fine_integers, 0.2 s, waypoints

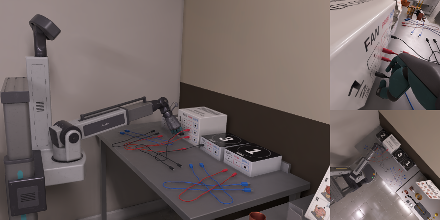R 767 110 46, 44 20 -87, 3 -98 -21, 10, tips 18 27 104, 17 68 105, 6 36 86, -9 31 78, -18 32 70. Base. Camera -128 -1646 683, 40 89 -24, 92 -40 3
76708,10987,4642,-28490,254,-6643,1038,1753,2690,10431,1738,6844,10542,599,3613,8612,-861,3138,7819,-1793,3216,6965,0,0,0

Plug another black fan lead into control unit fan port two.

74355,12717,5631,-28534,-929,-6483,1009,1748,2670,10433,1722,6812,10517,590,3631,8589,-892,3147,7733,-1806,3255,6979,-15,-2,0
